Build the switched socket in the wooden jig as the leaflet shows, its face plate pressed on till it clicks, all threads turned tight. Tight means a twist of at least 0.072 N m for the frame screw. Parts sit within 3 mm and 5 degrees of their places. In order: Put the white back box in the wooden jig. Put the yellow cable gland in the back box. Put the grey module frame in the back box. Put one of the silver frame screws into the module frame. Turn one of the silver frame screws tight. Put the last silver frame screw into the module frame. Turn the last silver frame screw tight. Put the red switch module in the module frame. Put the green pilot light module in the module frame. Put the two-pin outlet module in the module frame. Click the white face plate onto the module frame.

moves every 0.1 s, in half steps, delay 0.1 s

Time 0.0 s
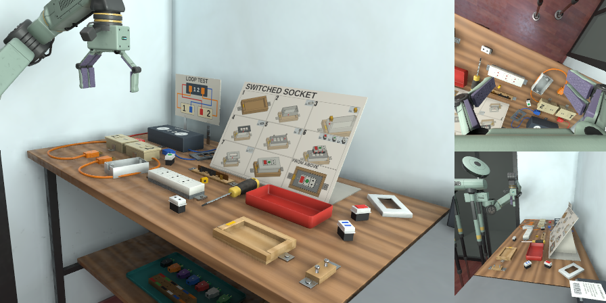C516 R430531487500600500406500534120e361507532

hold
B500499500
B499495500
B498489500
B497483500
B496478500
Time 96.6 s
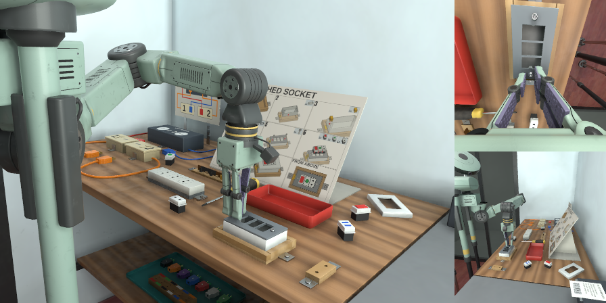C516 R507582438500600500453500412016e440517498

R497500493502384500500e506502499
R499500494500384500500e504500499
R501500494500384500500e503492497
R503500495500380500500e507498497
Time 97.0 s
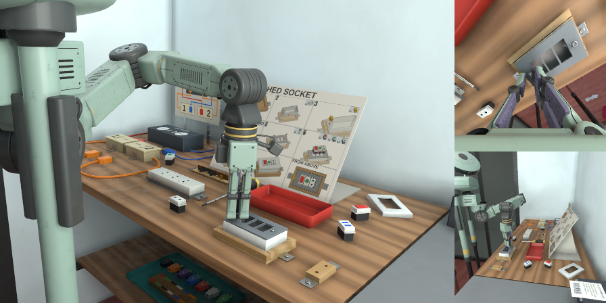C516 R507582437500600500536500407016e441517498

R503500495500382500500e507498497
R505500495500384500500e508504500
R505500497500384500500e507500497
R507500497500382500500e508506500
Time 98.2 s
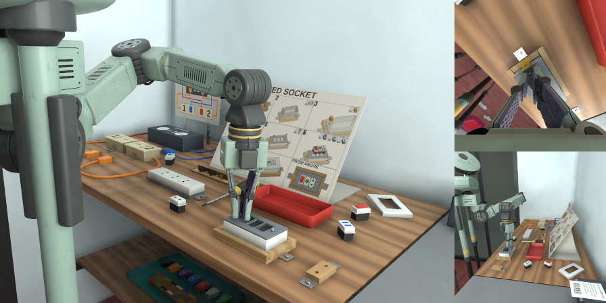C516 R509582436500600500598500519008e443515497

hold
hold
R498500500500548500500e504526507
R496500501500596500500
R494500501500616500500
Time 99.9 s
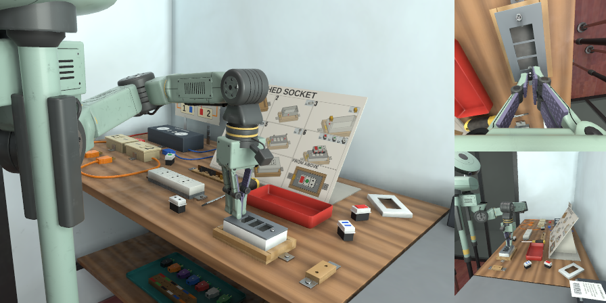C516 R508582439500600500408500461008e445535501

R508500502498620500500e500490498
R508500500500618500500
R507500497500618500500e507496497
R505502497500618500500e505492497
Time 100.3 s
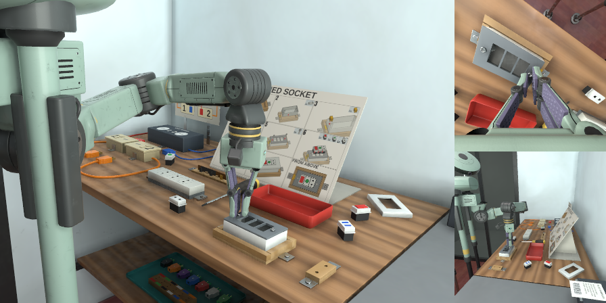C516 R509582439500600500406500535008e445534501

R505502495500618500500
R503500495500618500500e507498497
R503500495498620500500e505496497
R501500494498616500500
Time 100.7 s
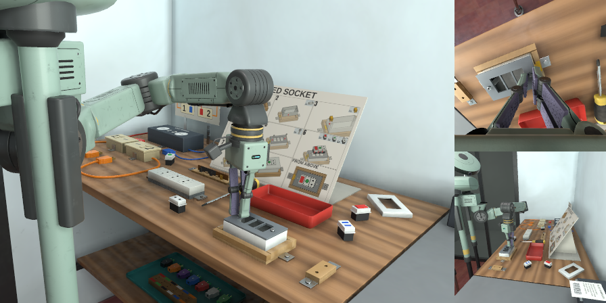C516 R510582438500600500477500597008e447533501

R499500494500618500500
R499500494500618500500
R497500493500610500500
R499500496500572500500
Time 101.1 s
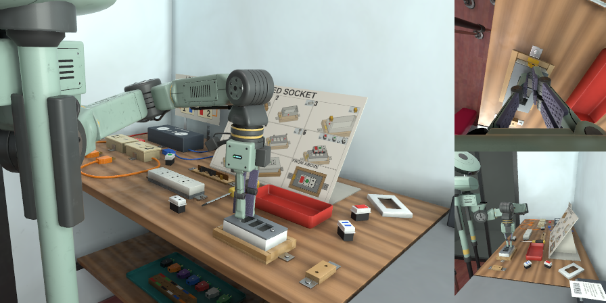C516 R510582436500600500550500587008e449538501

hold
R500500500500504500500
hold
hold
R500500500500500500508
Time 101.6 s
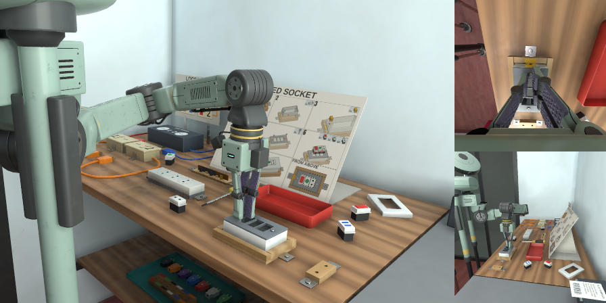C516 R510582436500600500567500574008e450540500

R502498500500492500500
R501498502500452500500
R503500505500410500500
R503500507500388500500
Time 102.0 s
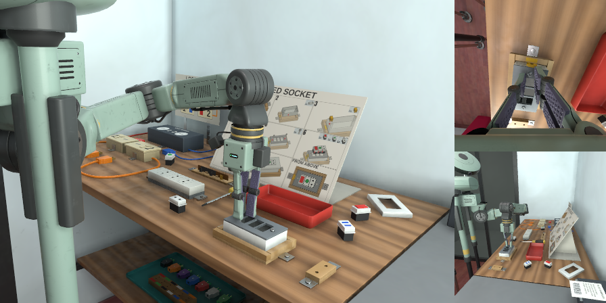C516 R510582437500600500538500592016e449537500

R501500506500386500500
R499500506500384500500
R499500506500386500500
R497500505500384500500
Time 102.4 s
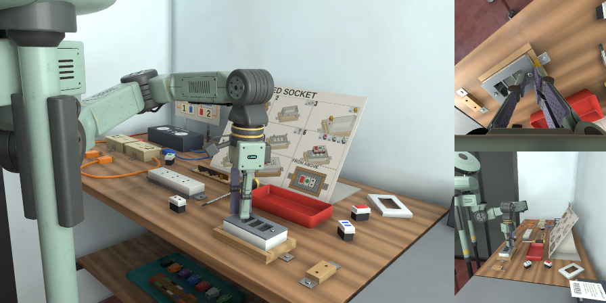C516 R510582438500600500466500594016e447532500

R495500505500388500500
R495500505500386500500
R495500503500384500500
R494498501500382500500
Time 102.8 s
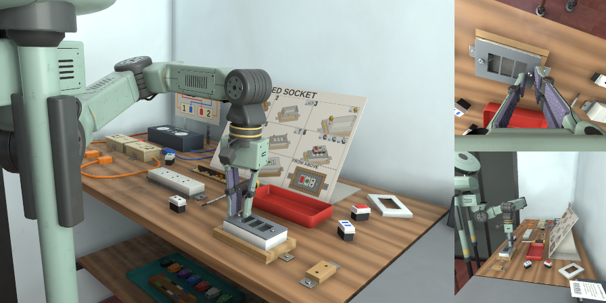C516 R509582439500600500404500527016e442523499

R494498501500386500500
R494500501500388500500e489476495
R494500499500384500500e494494499
R495500497500384500500e500504500
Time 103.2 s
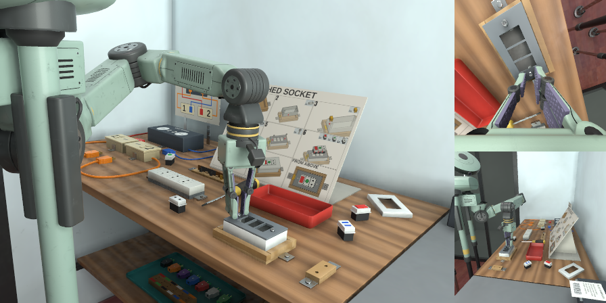C516 R508582439500600500411500455016e440517498

R495500495500386500500e502504500
R497500493500384500500e504502499
R497500493500386500500e504502499
R499500494500386500500e503494497
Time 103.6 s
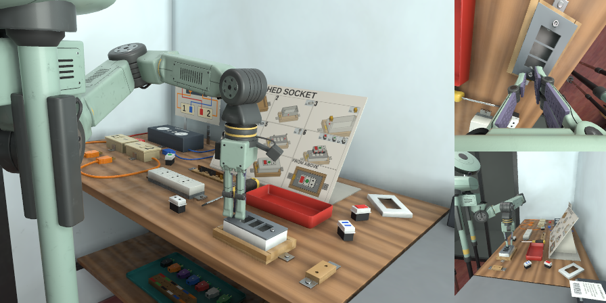C516 R507582438500600500475500403016e440517498

R499500494500386500500e504500499
R501500494500386500500e505496497
R503500495500386500500e511504496
R505500495500386502500e509500498
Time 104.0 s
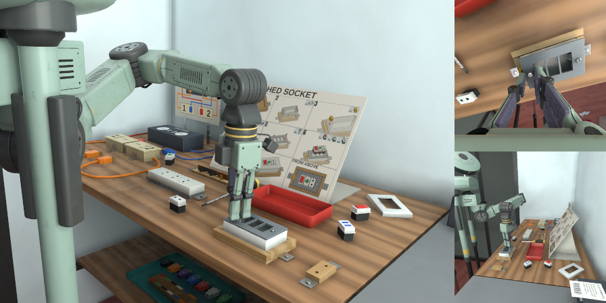C516 R508582436500600500564500423016e442517498

R505500497500384500500e511508498
R504500499502386500500
R507502497500394500484e502476490
R504500499500430500500
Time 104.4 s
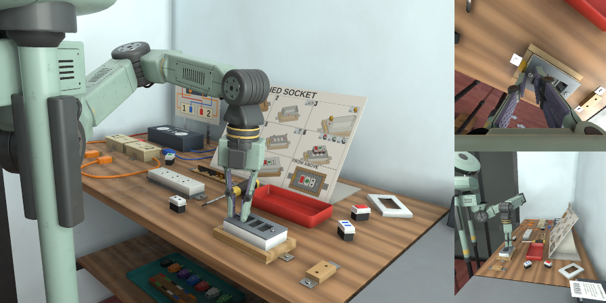C516 R508582436500600500599500485016e443516497

hold
R500500502500496500500
hold
hold
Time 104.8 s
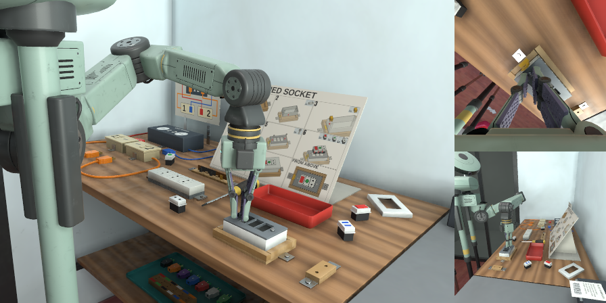C516 R509582436500600500600500506008e442514496

hold
hold
hold
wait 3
R498500500500544500500
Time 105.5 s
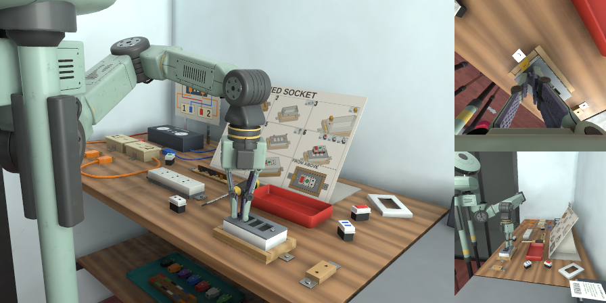C516 R509582436500600500600500506007e442514496

R496500501500590500500
R493500503500608500500
R495500503500612500500e505546514
R495500503500612500500
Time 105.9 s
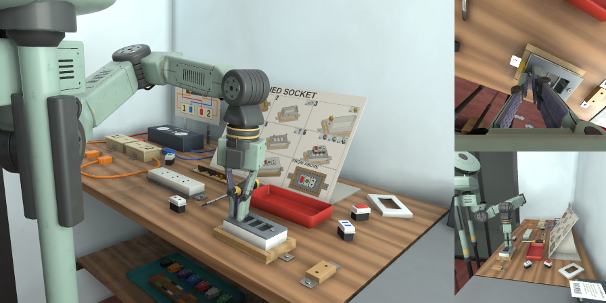C516 R508582436500600500585500447007e443522499

R497502505500612500500
R497502505500610500500
R499500506500610500500e504544509
R501500506500612502500
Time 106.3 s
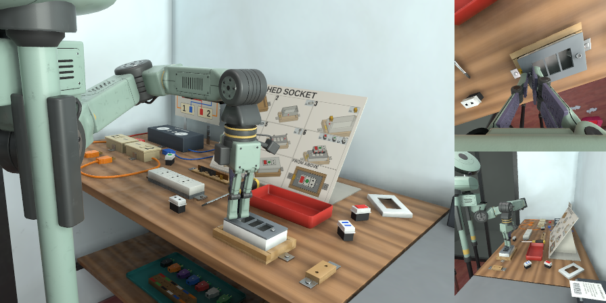C516 R507582437500600500530500405007e443528501

R501500506500610502500
R503500507500610500500e498504501
R503502505500610500500e496494501
R505500505500612500500
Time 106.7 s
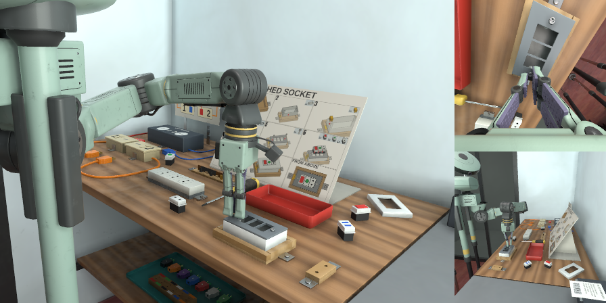C516 R507582438500600500451500413008e444534501

R505500503500610500500e500496500
R507500504498612500500
R506500501500610500500e506508499
R508500500500612500500e502494500
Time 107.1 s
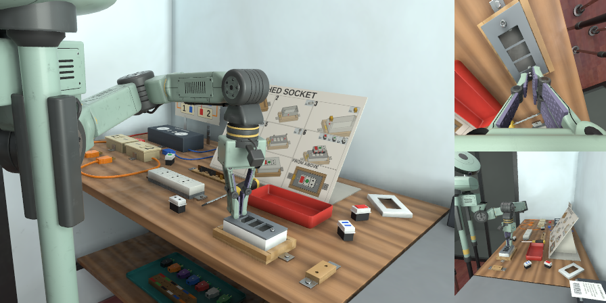C516 R508582439500600500403500476008e444534501

R506500499500610500500e505490497
R504500499500594500500
R505502497500576500500
R505500497500568500500e502496500
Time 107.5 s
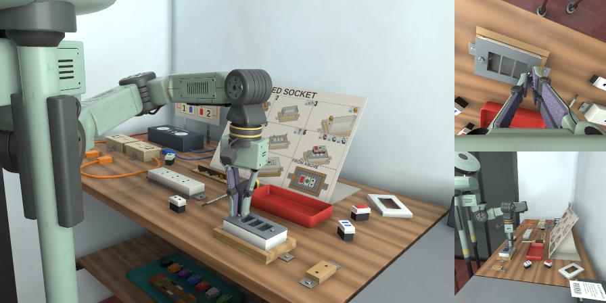C516 R510582439500600500418500557008e446536501

R503500497500564500500e499478498
R502500499500566500500
R503500497500566500500
R503500497498564500500
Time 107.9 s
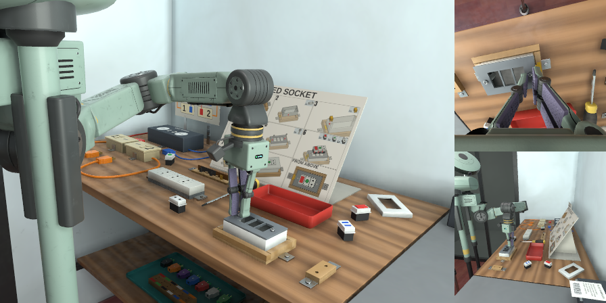C516 R510582438500600500454500589008e447534501

R501500496500564500500e504508501
R501500496500566500500e499480498
R501500496500566500500e496478499
R499500496500566500500
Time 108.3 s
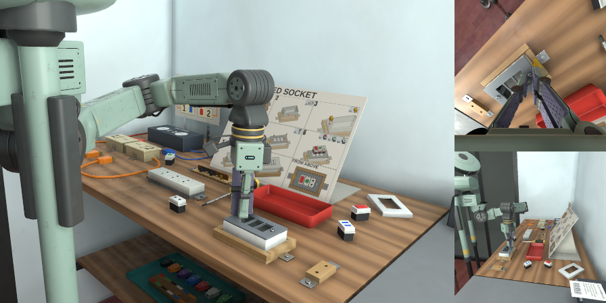C516 R511582437500600500494500600008e448534500

R499500498500564500500
R499500498500550500500
R500500500500486500500
hold
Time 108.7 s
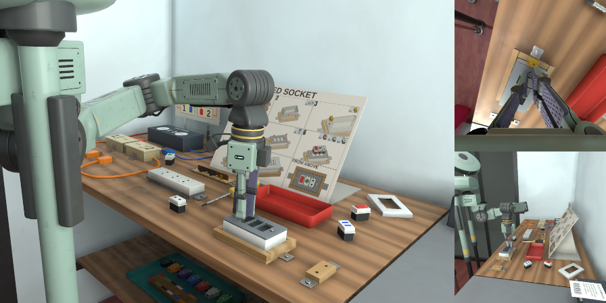C516 R510582437500600500536500593008e448534500

hold
R500500500500498500500
hold
R500500500500500500510
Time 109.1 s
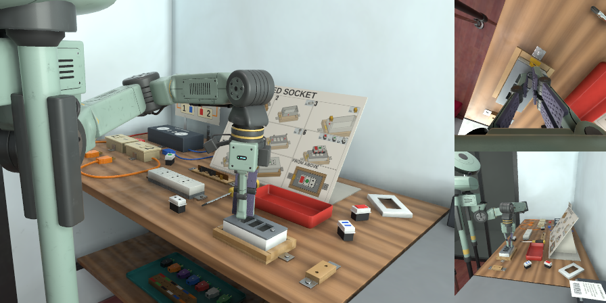C516 R510582437500600500523500597008e448534500

hold
hold
hold
R503494503500496500536
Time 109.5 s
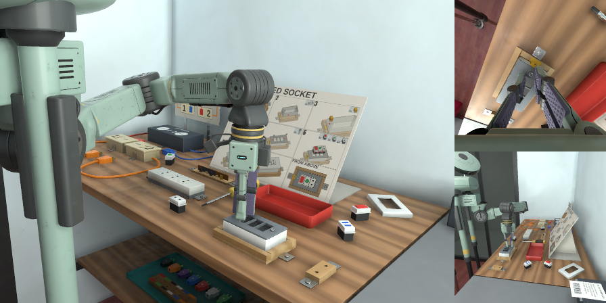C516 R510582437500600500523500597018e448534500

R511470505500490500500
R530454511500476500500
R564462523500450500500
R593482534500426500500
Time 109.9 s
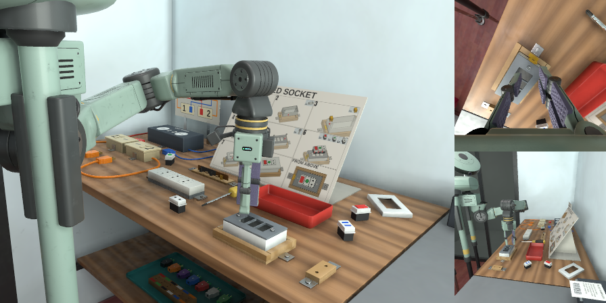C516 R513577438500600500514500599037e449530499

R606494539500414500500
R606500537502410500500
R600500536502408499500
R596500535503408497500
